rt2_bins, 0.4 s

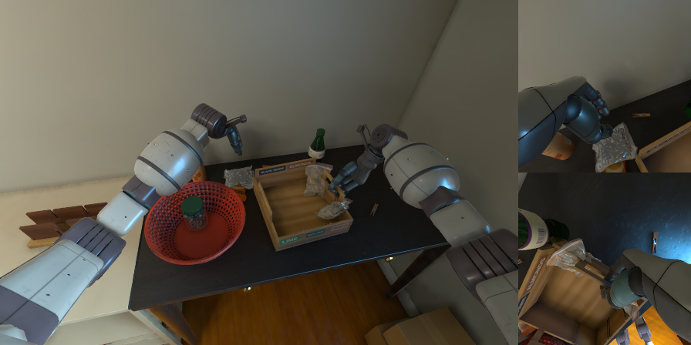R 791 -125 870, -41 78 -47, 21 -41 -88, 0, tips 21 59 149, 27 72 153, 6 67 151. L 855 256 942, 12 -29 -95, -92 -39 0, 22, tips 21 -37 153, 30 -79 154, 6 -79 154. Base. Head 12 44. Camera 140 17 1528, 70 15 -69, 21 -98 0

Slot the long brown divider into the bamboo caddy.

0 116 115 128 128 129 130 255 128 128 128 128 128 128 128 128 128 128 128 128 128 128 128 208 128 128 128 128 128 128 128 128 128 128 128 128 128 128
